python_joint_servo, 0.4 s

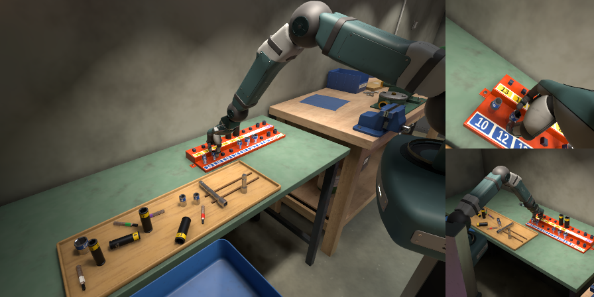R joints 17 62 83 -3 12, 709 -175 50, 5 12 -99, 89 -45 -1, 20, tips 15 22 124, 15 71 126, 7 45 65. Torso joints 758. Base. Camera 239 556 554, 44 -75 -49, -87 -49 -3
arm.servo_j([0.298, 1.086, 1.450, -0.046, 0.211])
arm.gripper.move(0.020)
arm.move_thumb(0.015, 0.022, 0.124)
arm.move_index(0.015, 0.071, 0.126)
arm.move_middle(0.007, 0.045, 0.065)
torso.move(0.758)
base.move(0.000, 0.000, 0.000)

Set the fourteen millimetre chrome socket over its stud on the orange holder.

arm.move_thumb(0.015, 0.023, 0.124)
arm.move_index(0.015, 0.071, 0.125)
arm.move_middle(0.006, 0.044, 0.073)
